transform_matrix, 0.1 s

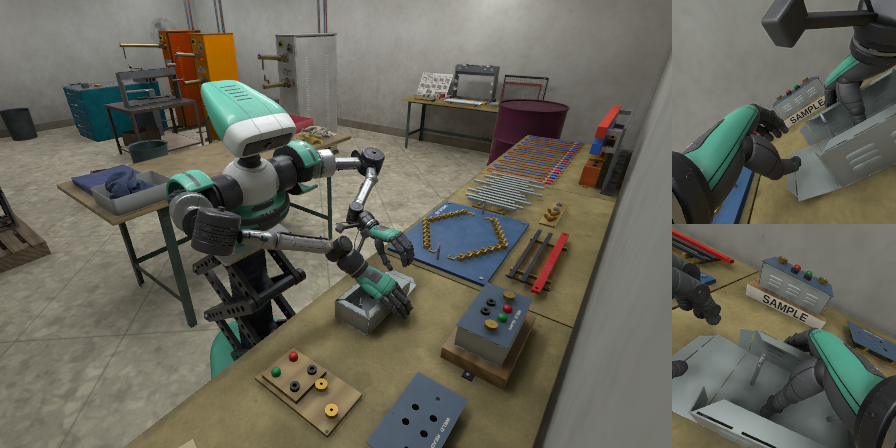R 588 58 21, 13 30 -95, 99 5 15, 96, tips 16 -14 122, 21 106 124, 4 106 125, -13 107 122, -28 103 103. L 536 167 71, 59 -10 -80, -81 0 -59, 44, tips 20 -19 125, 21 -78 126, 4 -78 126, -12 -78 122, -28 -81 109. Base. Camera 1020 -651 721, -59 65 -48, 75 66 -1
right matrix: -0.095 0.987 0.126 0.588 0.953 0.054 0.299 0.058 0.288 0.149 -0.946 0.021; gripper: 0.096; thumb: 0.016 -0.014 0.122; index: 0.021 0.106 0.124; middle: 0.004 0.106 0.125; ring: -0.013 0.107 0.122; little: -0.028 0.103 0.103
left matrix: -0.065 -0.808 0.586 0.536 -0.995 0.004 -0.104 0.167 0.082 -0.589 -0.804 0.071; gripper: 0.044; thumb: 0.020 -0.019 0.125; index: 0.021 -0.078 0.126; middle: 0.004 -0.078 0.126; ring: -0.012 -0.078 0.122; little: -0.028 -0.081 0.109
base: 0.000 0.000 0.000

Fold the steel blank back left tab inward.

right matrix: -0.105 0.981 0.163 0.591 0.955 0.054 0.290 0.056 0.276 0.187 -0.943 0.007; gripper: 0.090; thumb: 0.008 0.003 0.126; little: -0.028 0.105 0.102
left matrix: -0.211 -0.800 0.561 0.565 -0.974 0.125 -0.189 0.165 0.081 -0.587 -0.806 0.074; gripper: 0.049; thumb: 0.016 -0.015 0.125; index: 0.021 -0.079 0.125; middle: 0.004 -0.079 0.126; ring: -0.012 -0.079 0.122
